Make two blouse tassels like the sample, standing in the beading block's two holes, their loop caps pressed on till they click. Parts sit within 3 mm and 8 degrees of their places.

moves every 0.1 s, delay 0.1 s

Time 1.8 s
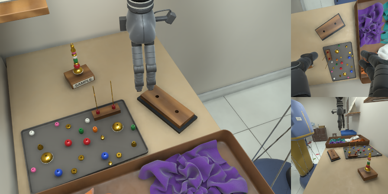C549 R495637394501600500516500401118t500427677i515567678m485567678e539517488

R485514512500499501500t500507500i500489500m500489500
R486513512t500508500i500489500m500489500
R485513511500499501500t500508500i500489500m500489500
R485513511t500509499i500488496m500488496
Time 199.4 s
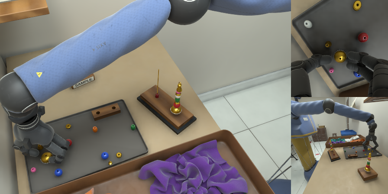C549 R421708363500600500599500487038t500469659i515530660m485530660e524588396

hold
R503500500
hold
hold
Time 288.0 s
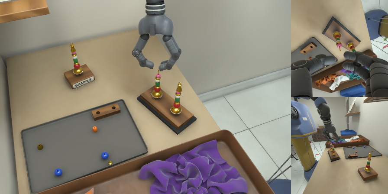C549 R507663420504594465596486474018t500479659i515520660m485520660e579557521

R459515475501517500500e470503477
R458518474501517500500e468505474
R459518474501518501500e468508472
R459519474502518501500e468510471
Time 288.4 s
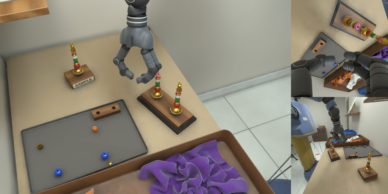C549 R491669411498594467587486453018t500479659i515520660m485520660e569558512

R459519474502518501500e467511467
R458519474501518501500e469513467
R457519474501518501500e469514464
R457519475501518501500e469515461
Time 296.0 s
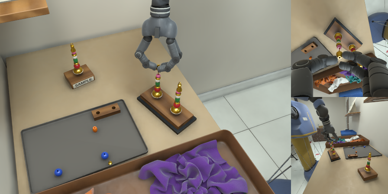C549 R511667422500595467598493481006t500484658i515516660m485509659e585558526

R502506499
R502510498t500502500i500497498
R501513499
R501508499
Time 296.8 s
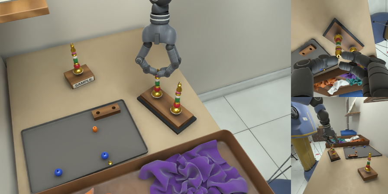C549 R511672422500594467598493481003t500486658i515513659m485509659e584561525

Rt500487501i500512501m500517501
Rt500484501i500515500m500519500
Rt500488501m500513500
hold
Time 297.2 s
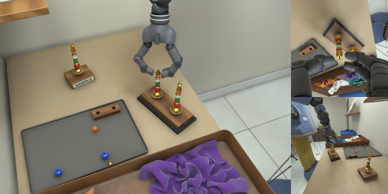C549 R511672422500594467598493481029t500473659i515525660m485524660e584561525

Rt500498500
Rt500500499m500501500
hold
R501497499
R501489499
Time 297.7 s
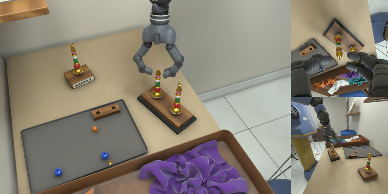C549 R511672422500594467598493481036t500470659i515529660m485528660e584561525

R501481498500499500500
R498475494501496500500e496488495
R494476487503492500500e485482486
R486491474504488500500e467482471
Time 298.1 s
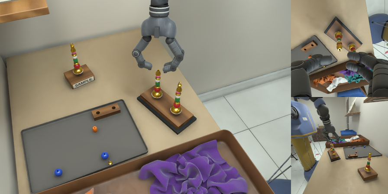C549 R510664420502595468599493485036t500470658i515529660m485528660e584558525

R479508464505484501500e453485457
R477518460506483501500
R478519460506483502500
R479518460505483503500
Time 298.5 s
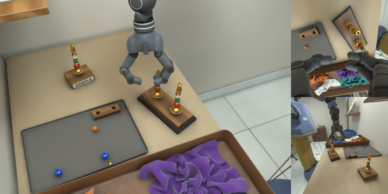C549 R501669405508597477599494509036t500470658i515529660m485528660e565550507

R480518461505483503500e460497448
R479518461505483504500e462498444
R479518460505483504500e466500445
R479519460505483504500e469503445
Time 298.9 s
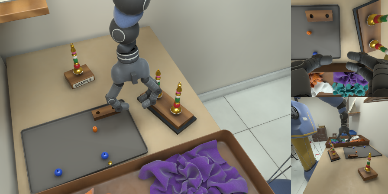C549 R491677388509599486594496535036t500470658i515529660m485528660e547548482

R478519460504483505500e472506445
R479519461504483505500e476506446
R480518462504483505500e479507447
R481521465503483505500e482519457
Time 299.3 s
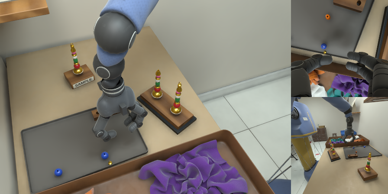C549 R481687371506600495581498559036t500470658i515529660m485528660e535549457

R484525470503485505500e485528467
R491525482502489505500
R497520492501493504500
R500510498500496502500
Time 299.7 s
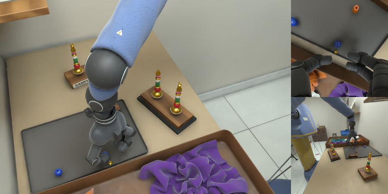C549 R475699360501600500566500575036t500470658i515529660m485528660e528558439

R501502500500499501500
hold
hold
R502504499500503500500
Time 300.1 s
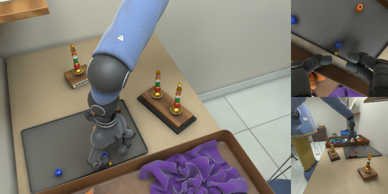C549 R475700360500600500566500575036t500470658i515529660m485528660e528559439

R502509499500505500500
R502511500500504500500
R501510500
R500509499
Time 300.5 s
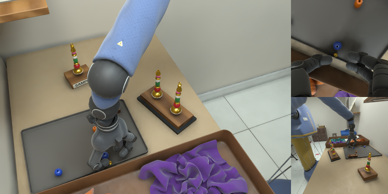C549 R475704360500600500570500572036t500470658i515529660m485528660e527562439

R501508499
R503504501
R505500503
R505499504500497501500
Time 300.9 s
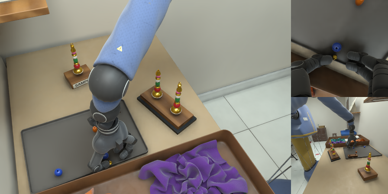C549 R476707360500600500570500572035t500470658i515529660m485528659e527564439

R505499505500493501500
R505499506500491500500
R505499507500491500500
R505499507500490500500
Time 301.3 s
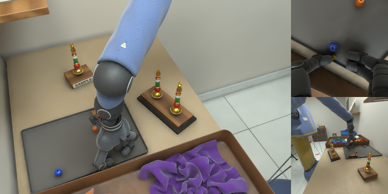C549 R478708364500600499560501580036t500470658i515529660m485528660e528563442

R505498507500490500500
R505498507500492500500
R505499508500494500500e501506508
R505499508e501510510
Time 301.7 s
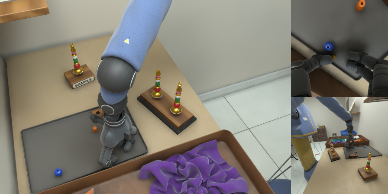C549 R479707367500600499550501586036t500470658i515529660m485528660e528561445

R505499507500499500500e501512510
R505498506e501509508
R505499506
R505499505
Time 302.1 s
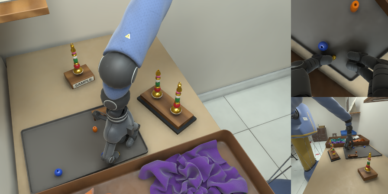C549 R481707370500600499549501587036t500470658i515529660m485528660e529564450

R504498503
R501496498501502500500
R499495494501504500500
R499494492500508500500
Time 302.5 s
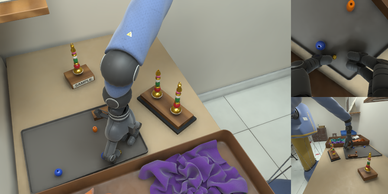C549 R482707371500600500550500586036t500470658i515529660m485528660e530564451

R500494492500511500500
R501494493500512500500
R502494493500511500500
R501496495500507500500
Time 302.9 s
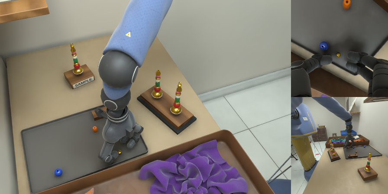C549 R481705368500600499564500577036t500470658i515529660m485528660e529565450

R501498498
hold
hold
R501503498t500504500i500496500m500496500
R501507498t500507500i500493500m500493500
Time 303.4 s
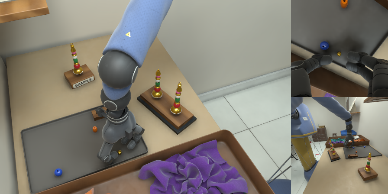C549 R481705367500600499567500574036t500470658i515529660m485528660e529565450

R502509499t500503499i500498499m500498499
R502509499t500501500i500498500m500498500
R501505499t500502500i500495500m500495500
Ri500496501m500496501
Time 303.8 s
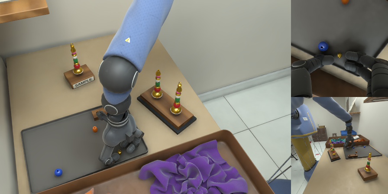C549 R481709367500600499567500574027t500475658i515525659m485524659e529568449

R501500500t500503500i500496500m500495500
Rt500504500i500497500m500497500
hold
Rt500502499i500497499m500497499
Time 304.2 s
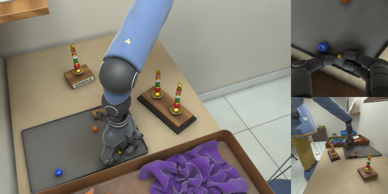C549 R481709367500600499567501574019t500478658i515520660m485519660e529568449

Rt500503499i500496499m500496499
Rt500500499i500498500m500498500
Ri500499500m500499500
Rt500502501i500498501m500498501
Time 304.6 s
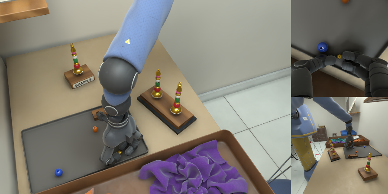C549 R481709367500600499567500574013t500480657i515517659m485516659e529568449

Rt500504502i500496501m500496501
Rt500504501
Rt500505500i500495500m500495500
Rt500504500i500495500m500495500
Rt500501500i500498500m500495500
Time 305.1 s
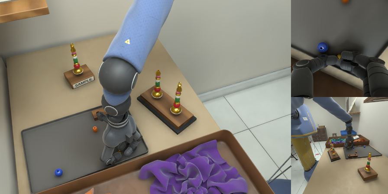C549 R481709367500600499567500574005t500484659i515513660m485512660e529568449

Rt500500499i500498498m500500499
R501498499
R501490499t500503498i500496498m500500499
R502481500500501500500t500503499i500497499
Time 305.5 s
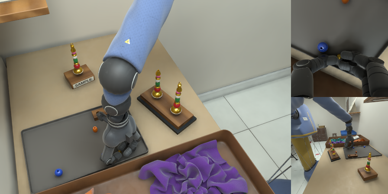C549 R481709367500600499567500574004t500484658i515512660m485509659e529567449

R503474502500503500500e503486504
R505471505500505500500
R509469514500509500500
R516471525500512500500
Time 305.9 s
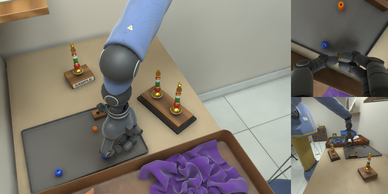C549 R482699368500600499570501571003t500485659i515512661m485508659e530562452

R520472533500514500500
R523474538501515499500
R523475539500515499500e522489540
R523475538500515499500
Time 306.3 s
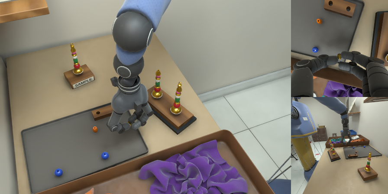C549 R491686384499600499585501553003t500485659i515512661m485508659e541554474

R524474538500515499500
R524475539501515499500
R524475539501516499500
R523475538500515499500e531493538
